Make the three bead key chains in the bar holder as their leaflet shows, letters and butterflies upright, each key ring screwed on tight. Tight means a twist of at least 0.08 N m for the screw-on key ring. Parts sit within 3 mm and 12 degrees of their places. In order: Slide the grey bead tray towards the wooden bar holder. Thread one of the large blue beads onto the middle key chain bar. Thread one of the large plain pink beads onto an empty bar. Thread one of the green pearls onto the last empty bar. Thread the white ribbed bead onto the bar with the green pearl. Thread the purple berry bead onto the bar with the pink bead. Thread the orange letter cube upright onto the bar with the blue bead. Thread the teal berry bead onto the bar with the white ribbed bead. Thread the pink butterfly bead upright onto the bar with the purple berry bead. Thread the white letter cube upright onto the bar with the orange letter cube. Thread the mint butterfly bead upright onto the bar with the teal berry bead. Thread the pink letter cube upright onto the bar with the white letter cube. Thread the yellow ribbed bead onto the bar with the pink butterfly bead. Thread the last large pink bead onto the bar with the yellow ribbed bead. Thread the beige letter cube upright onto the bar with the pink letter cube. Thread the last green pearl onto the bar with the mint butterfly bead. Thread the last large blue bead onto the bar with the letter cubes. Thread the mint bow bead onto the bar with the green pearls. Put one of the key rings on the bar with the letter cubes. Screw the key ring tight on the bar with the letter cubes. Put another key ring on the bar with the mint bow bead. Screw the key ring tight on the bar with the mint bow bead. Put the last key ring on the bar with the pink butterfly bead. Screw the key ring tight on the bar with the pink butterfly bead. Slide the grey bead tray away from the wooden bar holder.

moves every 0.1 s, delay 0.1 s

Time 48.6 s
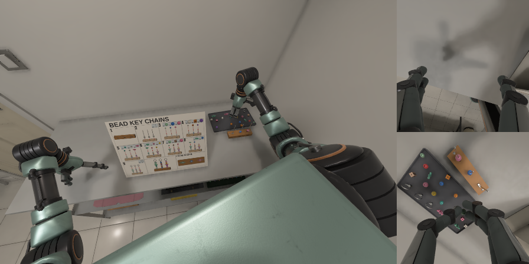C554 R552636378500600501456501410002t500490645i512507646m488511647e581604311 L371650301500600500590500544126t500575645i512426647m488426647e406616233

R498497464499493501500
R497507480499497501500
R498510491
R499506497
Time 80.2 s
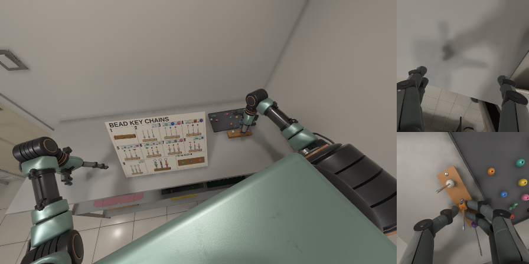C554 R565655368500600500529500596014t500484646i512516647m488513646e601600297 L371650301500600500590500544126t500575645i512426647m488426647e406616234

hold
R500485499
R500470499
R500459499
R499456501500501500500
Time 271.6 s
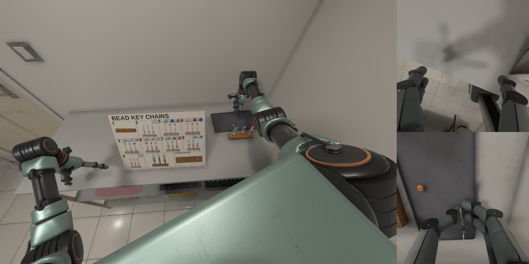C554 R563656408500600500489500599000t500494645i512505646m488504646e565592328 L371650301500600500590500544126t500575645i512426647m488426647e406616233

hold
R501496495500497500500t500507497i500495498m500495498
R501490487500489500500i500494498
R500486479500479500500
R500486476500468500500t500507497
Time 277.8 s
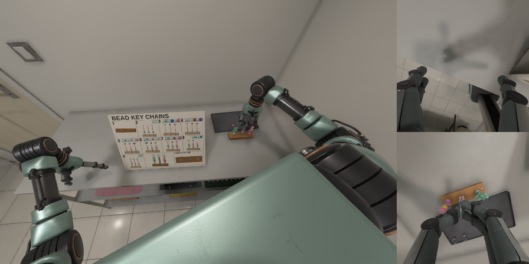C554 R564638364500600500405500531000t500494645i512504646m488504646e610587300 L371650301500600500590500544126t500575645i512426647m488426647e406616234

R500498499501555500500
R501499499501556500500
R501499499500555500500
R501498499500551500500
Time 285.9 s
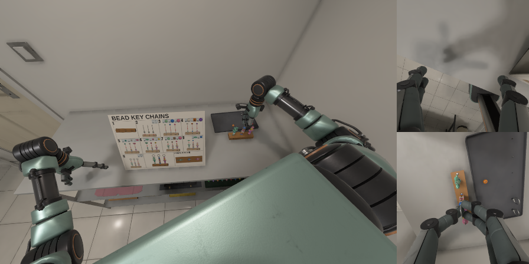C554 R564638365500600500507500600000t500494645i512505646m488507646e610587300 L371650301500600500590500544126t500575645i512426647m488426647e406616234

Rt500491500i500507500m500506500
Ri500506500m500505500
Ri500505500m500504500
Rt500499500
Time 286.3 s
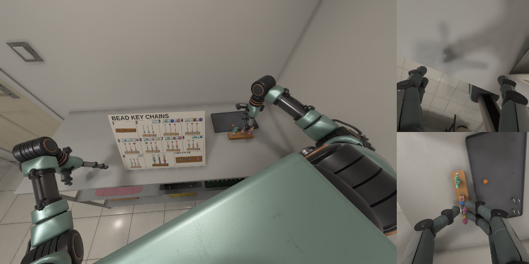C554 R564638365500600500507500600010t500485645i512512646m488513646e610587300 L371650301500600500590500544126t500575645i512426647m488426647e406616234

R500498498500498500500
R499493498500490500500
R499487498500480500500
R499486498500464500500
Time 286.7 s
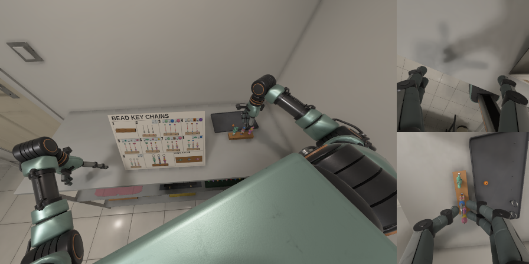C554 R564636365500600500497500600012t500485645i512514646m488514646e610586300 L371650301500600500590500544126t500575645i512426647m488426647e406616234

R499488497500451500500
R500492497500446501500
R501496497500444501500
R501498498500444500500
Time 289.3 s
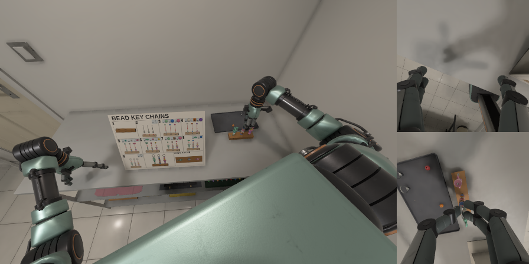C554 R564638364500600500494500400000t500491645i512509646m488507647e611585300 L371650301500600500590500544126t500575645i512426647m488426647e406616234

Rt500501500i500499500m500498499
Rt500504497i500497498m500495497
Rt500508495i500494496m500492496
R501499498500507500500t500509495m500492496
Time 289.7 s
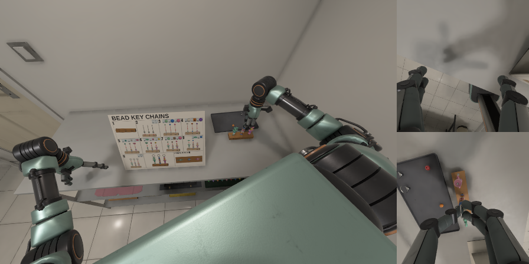C554 R564638364500600500494500400000t500493645i512505646m488505647e611585300 L371650301500600500590500544126t500575645i512426647m488426647e406616234

R500499498500520500500t500507497i500496498m500493497
R499499499500534500500
R499498499500546500500m500492497
R499499499500553500500
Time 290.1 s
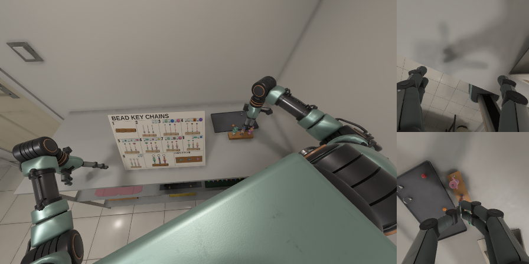C554 R564638364500600500467500406000t500494644i512504645m488505646e611585300 L371650301500600500590500544126t500575645i512426647m488426647e406616234

R499499499500555500500t500508496i500496498
R499499499500555500500i500495498m500492496
R500499500500556500500
R500498500500555500500m500491496
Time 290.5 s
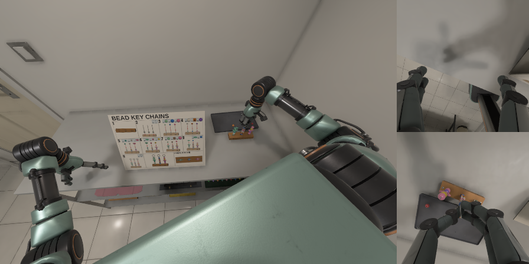C554 R564638364500600500409500459000t500494644i512504645m488504646e611586300 L371650301500600500590500544126t500575645i512426647m488426647e406616234

R500498500500556500500
R500499500500555500500
R500499499500555500500
R501499499500555500500
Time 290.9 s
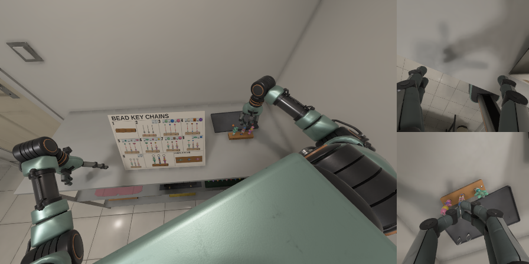C554 R564638365500600500409500541000t500494644i512503645m488504646e610587300 L371650301500600500590500544126t500575645i512426647m488426647e406616234

R501499500500556500500
R501498500500555500500
R501498499500556500500
R501499499501543500500
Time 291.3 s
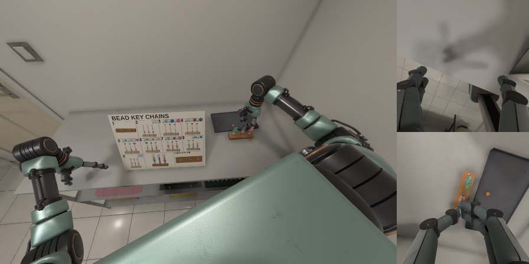C554 R564638365500600499468500595000t500494644i512503645m488504646e609587300 L371650301500600500590500544126t500575645i512426647m488426647e406616234

R501499499501521500500
hold
hold
Rt500507497i500497499m500493497
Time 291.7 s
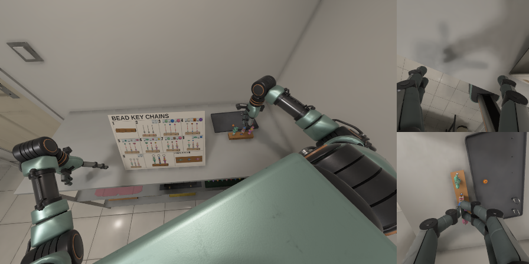C554 R564638365500600500507500600000t500494644i512503645m488504646e610587300 L371650301500600500590500544126t500575645i512426647m488426647e406616234

Rt500502499i500499500m500498499
Rt500499500i500501500m500501500
R500499498t500498500i500502500m500502500
Rt500496500i500504500m500503500
Rt500495500i500505500m500504500
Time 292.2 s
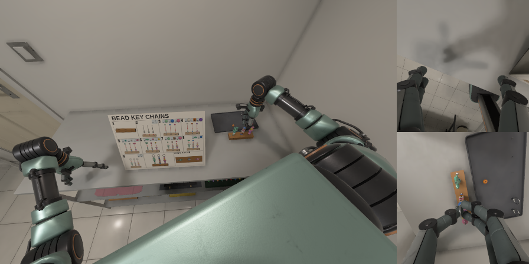C554 R564638365500600500507500600000t500492644i512505645m488506646e610587300 L371650301500600500590500544126t500575645i512426647m488426647e406616234

Rt500494501i500506501m500508500
Ri500506501
Rt500497501i500505501
hold
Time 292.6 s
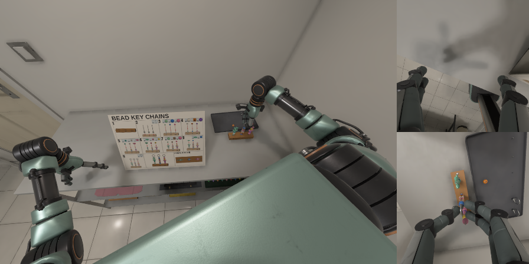C554 R564638365500600500507500600008t500486645i512511646m488513646e610586300 L371650301500600500590500544126t500575645i512426647m488426647e406616234

R500497499500498500500
R499492499500490500500t500499500
R498487498500480500500
R499486497500465500500
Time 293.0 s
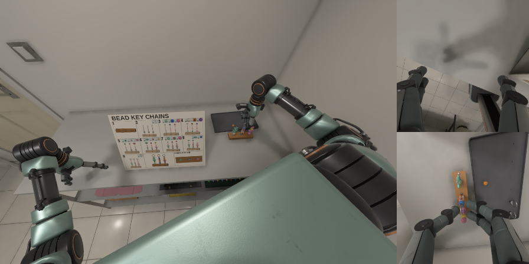C554 R564636365500600500496500600011t500485645i512513646m488514646e610586300 L371650301500600500590500544126t500575645i512426647m488426647e406616234

R500488496500452500500
R500492497500445500500
R500496498500444500500
R500498498500444500500
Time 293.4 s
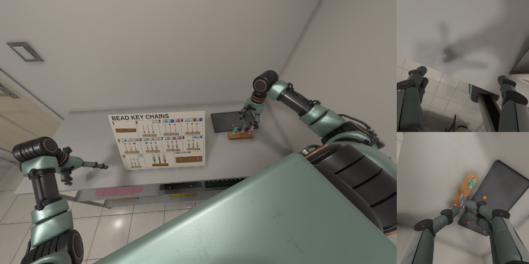C554 R564632365500600500431500573012t500485645i512514646m488514646e612582301 L371650301500600500590500544126t500575645i512426647m488426647e406616234

R501499498500444500500
R501499497500443500500
R501499497500443500500
R501499498500443500500
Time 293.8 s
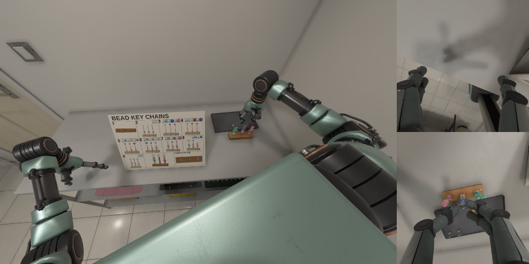C554 R564632364500600500400500497012t500485645i512514646m488514646e612582301 L371650301500600500590500544126t500575645i512426647m488426647e406616234

R501499499500444500500
R501499499500445500500
R501500499501444500500
R501504498501448500500
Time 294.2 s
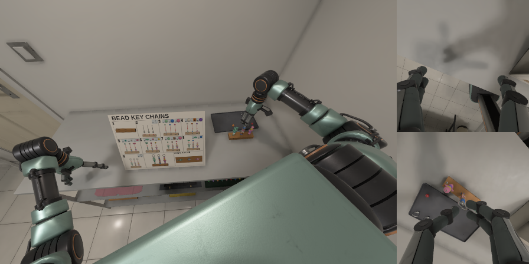C554 R564632364500600500435500424012t500485645i512514646m488514646e612581301 L371650301500600500590500544126t500575645i512426647m488426647e406616234

R501509497500453500500
R501512498500467500500
R500511499500480500500
R500506499500491500500
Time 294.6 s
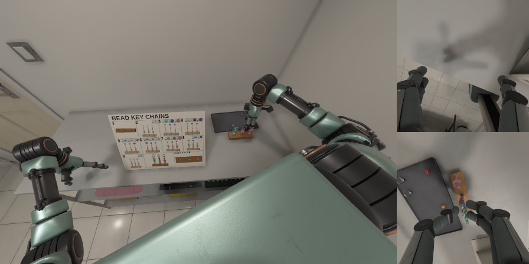C554 R565637364500600500490500401012t500485645i512514646m488514646e612583300 L371650301500600500590500544126t500575645i512426647m488426647e406616234

R500501498500497500500
hold
hold
Rt500504500i500497500m500496500
Rt500505500i500496500
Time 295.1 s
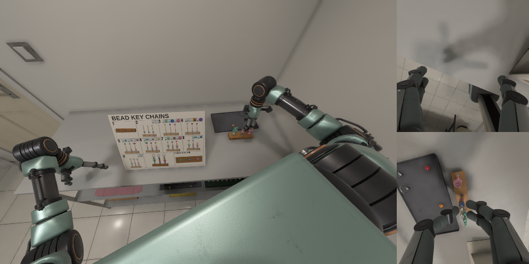C554 R565638364500600500495500400012t500485645i512514646m488514646e611585300 L371650301500600500590500544126t500575645i512426647m488426647e406616234

Rm500495500
R500499499t500505500i500496500m500495500
Rt500505500i500496500m500495500
Rt500505500i500496500m500495500
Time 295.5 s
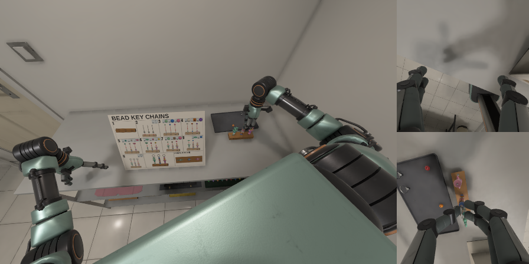C554 R565638364500600500495500400002t500490645i512510646m488509646e611585300 L371650301500600500590500544126t500575645i512426647m488426647e406616234

R500499499500502500500i500496500
R500499499500513500500t500503498i500498499m500497498
R500499498500527500500t500507496i500496498m500494497
R500499498500541500500t500510494i500494496m500492495
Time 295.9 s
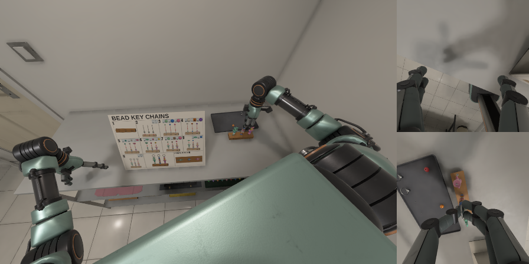C554 R565638364500600500486500401000t500494645i512506646m488506647e611585300 L371650301500600500590500544126t500575645i512426647m488426647e406616234

R499499499500551500500m500492496
R499498499500554500500i500494497m500491496
R499498499500555500500t500509496i500495498
R499498500500554500500
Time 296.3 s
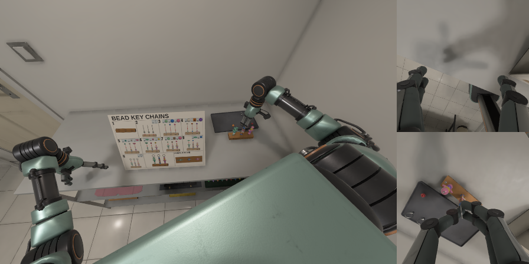C554 R564638364500600500425499434000t500495644i512504645m488506646e611586300 L371650301500600500590500544126t500575645i512426647m488426647e406616234

R499499500500555500500
R500499500500556500500
R500499499500556500500
R500499499500556500500
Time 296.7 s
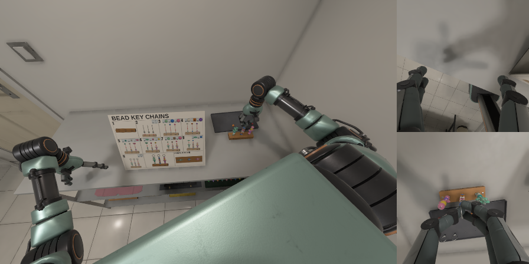C554 R564638365500600500400500510000t500495644i512504645m488506646e610587300 L371650301500600500590500544126t500575645i512426647m488426647e406616234

R500499500500555500500
R501499500500556500500
R501499500500555500500
R501499499500555500500
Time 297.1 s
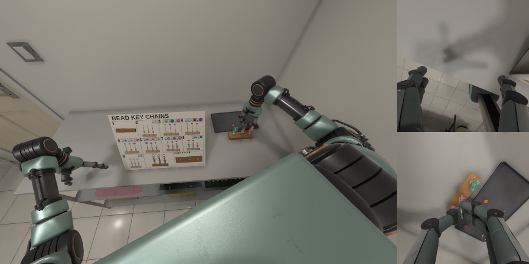C554 R564638365500600500441500580000t500495644i512504645m488506646e610587300 L371650301500600500590500544126t500575645i512426647m488426647e406616234

R501499499500551500500
R501499499500532500500
hold
hold
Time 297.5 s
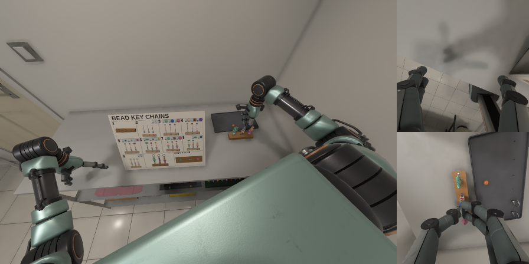C554 R564638365500600499505501600000t500495644i512504645m488506646e610587300 L371650301500600500590500544126t500575645i512426647m488426647e406616234

hold
Rt500505498i500497499m500496498
Rt500499500i500499500m500499500
Rt500498500i500502500m500502500
Rt500497500i500503500m500503500
Rt500496500i500505500m500504500
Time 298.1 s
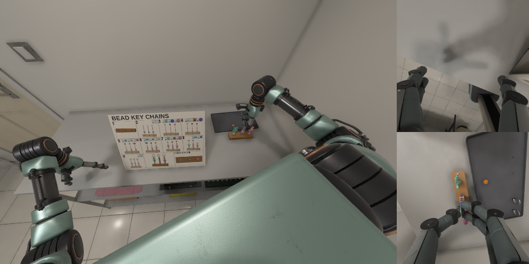C554 R564638365500600500507501600000t500494645i512505645m488506646e610587300 L371650301500600500590500544126t500575645i512426647m488426647e406616234

Rt500493500i500506500m500506500
Ri500506501
Rt500495500m500504500
Ri500503501
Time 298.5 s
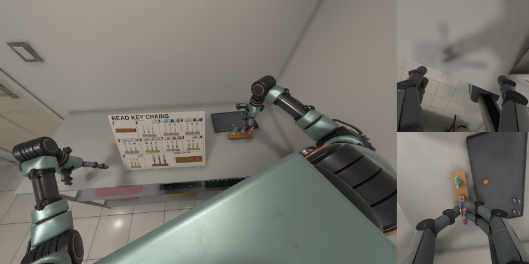C554 R564638365500600500507500600006t500488645i512511645m488512646e610587300 L371650301500600500590500544126t500575645i512426647m488426647e406616234

Rt500498501
R500495499501495500500
R499489499501486500500
R498486498500472500500
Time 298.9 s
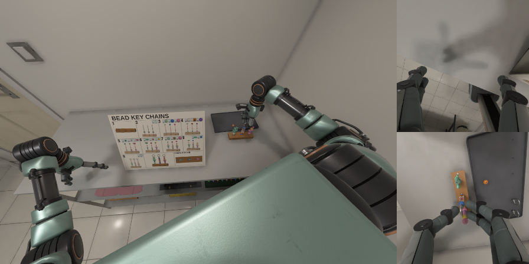C554 R564637365500600500503500600012t500485645i512513646m488514646e610586300 L371650301500600500590500544126t500575645i512426647m488426647e406616234

R499487497500457500500
R500490496500447500500
R501494497500444500500
R500497498500445500500
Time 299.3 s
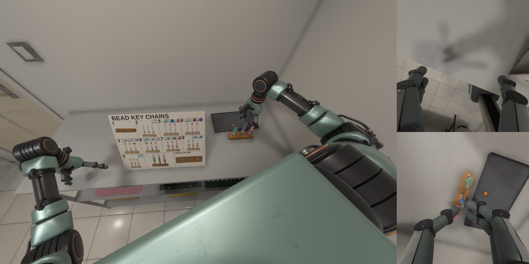C554 R564633365500600500447500585012t500485646i512513646m488514646e612582301 L371650301500600500590500544126t500575645i512426647m488426647e406616234

R500498498500444500500
R501499498500445500500
R501499498501444500500
R501499498501445500500
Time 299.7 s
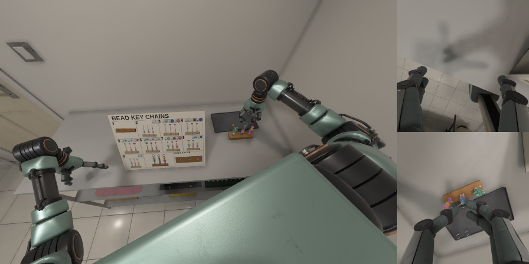C554 R564632364500600500401500517012t500485646i512513646m488514646e612582301 L371650301500600500590500544126t500575645i512426647m488426647e406616234

R501499498500443500500
R501499498500444500500
R501499499500444500500
R501502498500446500500
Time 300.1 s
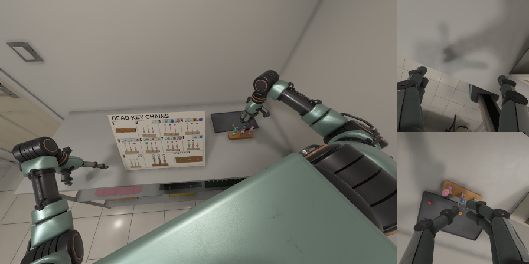C554 R564632364500600500421500439012t500485646i512513646m488514646e613581301 L371650301500600500590500544126t500575645i512426647m488426647e406616234

R501507498500449500500
R501510498501460500500
R500511498501474500500
R500509498500486500500
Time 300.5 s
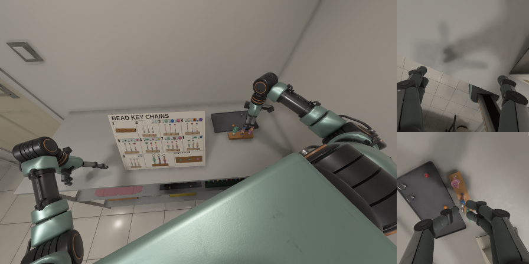C554 R565635364500600500482500402012t500485646i512513646m488514646e612582300 L371650301500600500590500544126t500575645i512426647m488426647e406616234

R500504499500495500500
R500500499
hold
hold
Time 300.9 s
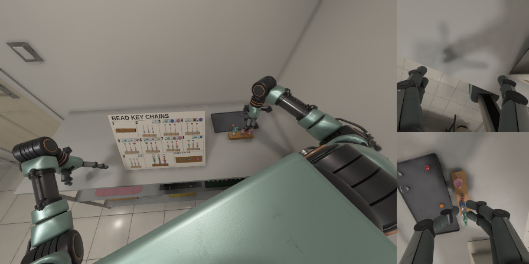C554 R565638364500600500495500400012t500485646i512513646m488514646e611585300 L371650301500600500590500544126t500575645i512426647m488426647e406616234

Rt500505500i500496501m500496501
hold
Rt500505500i500495500m500495500
Rt500505500i500494500m500494500
Rt500505500i500494500m500494500
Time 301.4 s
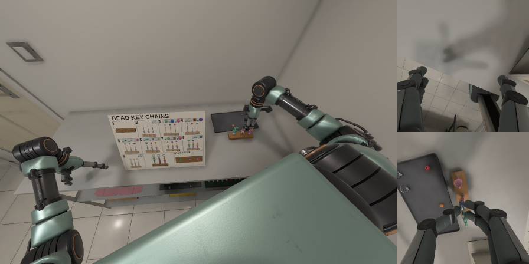C554 R565638364500600500495500400004t500489646i512510647m488510647e611585300 L371650301500600500590500544126t500575645i512426647m488426647e406616234

Rt500502499i500498499m500498499
R500499499500507500500t500506498i500495498m500495498
R500499499500520500500t500510495i500493496m500492496
R500499498500534500500t500508497i500494498m500493498
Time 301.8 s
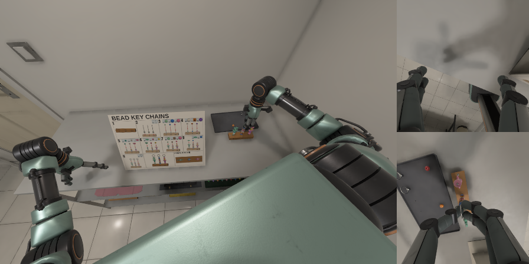C554 R565638364500600500490500400000t500493645i512505646m488506647e611585300 L371650301500600500590500544126t500575645i512426647m488426647e406616234

R499498498500546500500m500493497
R499498499500553500500
R499499500500555500500t500507497m500493497
R499499500500554500500t500509496i500495498m500492497
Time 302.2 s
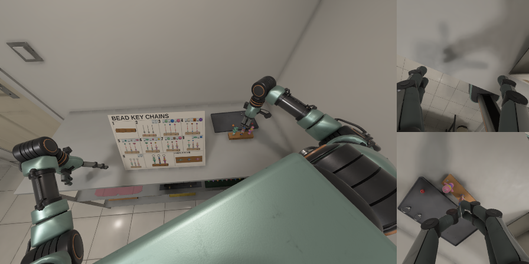C554 R564638364500600500432500426000t500494645i512503646m488506647e611585300 L371650301500600500590500544126t500575645i512426647m488426647e406616234

R500499499500554500500t500510495i500494497m500491496
R500499499500555500500i500493497
R500499500500556500500t500509496i500494497
R500499500500555500500t500510495i500493497
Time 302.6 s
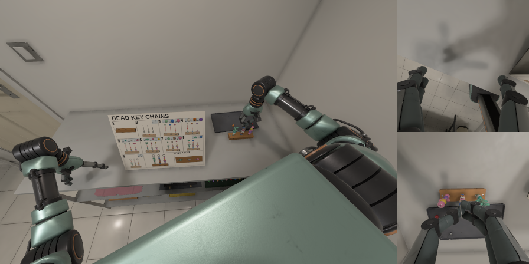C554 R564638364500600500400500500000t500495645i512503646m488506647e610586300 L371650301500600500590500544126t500575645i512426647m488426647e406616234

R500499500500555500500
R500499500500556500500
R501499499500555500500i500494497
R501499499500556500500
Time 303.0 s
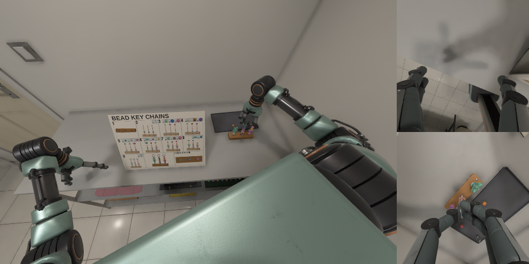C554 R564638365500600500432500573000t500495645i512503646m488506647e609587300 L371650301500600500590500544126t500575645i512426647m488426647e406616234

R501499499500555500500
R501499499500544500500
R501499499500522500500
Rt500508496i500495498
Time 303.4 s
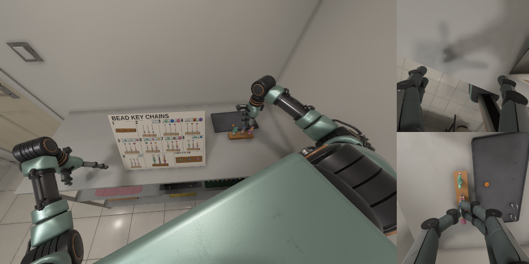C554 R564638365500600500502500600000t500495645i512503646m488506647e610587300 L371650301500600500590500544126t500575645i512426647m488426647e406616234

Rt500507497i500497499m500493497
hold
Rt500503498i500498499m500496498
Rt500500499i500499500m500499500
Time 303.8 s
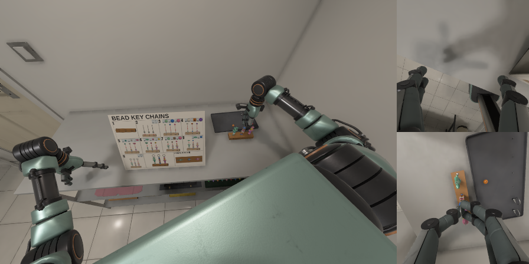C554 R564638365500600500507501600000t500494645i512504646m488506647e610587300 L371650301500600500590500544126t500575645i512426647m488426647e406616234

Rt500498500i500501500m500502500
Rt500497500i500503500m500503500
Rt500496501i500504500m500504500
Rt500492500i500508500m500507500
Rt500494500i500508500
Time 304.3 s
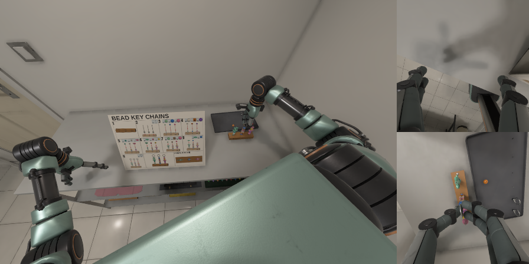C554 R564638365500600500507500600000t500491645i512506646m488509647e610587300 L371650301500600500590500544126t500575645i512426647m488426647e406616234

hold
hold
hold
R500495499501495500500
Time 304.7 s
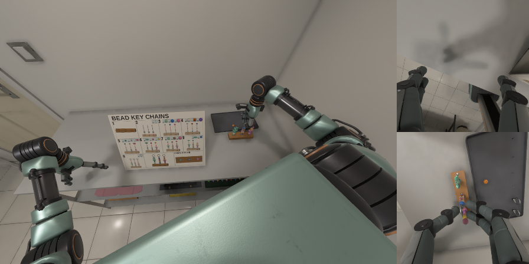C554 R564638365500600500507500600011t500486645i512513646m488514647e610587300 L371650301500600500590500544126t500575645i512426647m488426647e406616234

R499489499501486500500
R498486498500472500500
R499486497500456500500
R500490496500447500500
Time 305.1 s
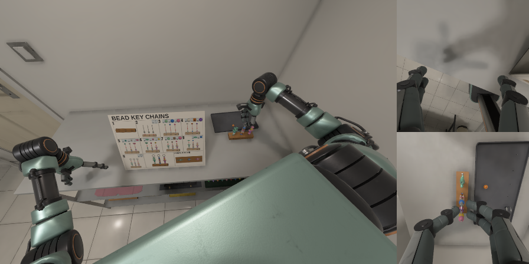C554 R564634365500600500477500597011t500486645i512514646m488514647e611585301 L371650301500600500590500544126t500575645i512426647m488426647e406616234

R501494496500444500500
R501497497500443500500
R501498498500445500500
R500499498500444500500
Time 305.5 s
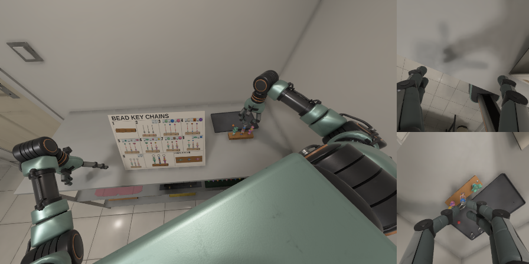C554 R564632364500600500412500547011t500486645i512514646m488514647e612582301 L371650301500600500590500544126t500575645i512426647m488426647e406616234

R501499498501445500500
R501499499501444500500
R501499499500445500500
R501499498500445500500
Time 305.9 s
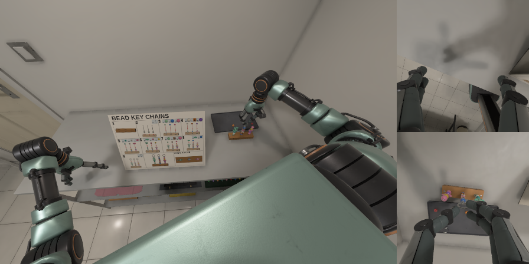C554 R564632364500600500406500466011t500486645i512514646m488514647e613581301 L371650301500600500590500544126t500575645i512426647m488426647e406616234

R501499498500443500500
R501502498500446500500
R500507498500450500500
R500510498501460500500
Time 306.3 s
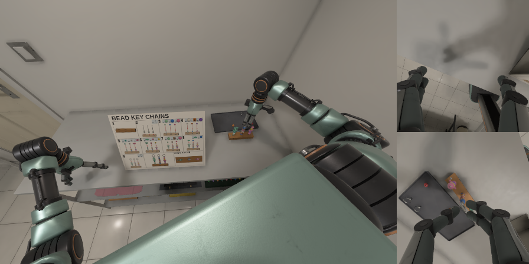C554 R565633364500600500461500408011t500486645i512514646m488514647e613581301 L371650301500600500590500544126t500575645i512426647m488426647e406616234

R501512498501474500500
R501510498500486500500
R500504499500495500500
hold
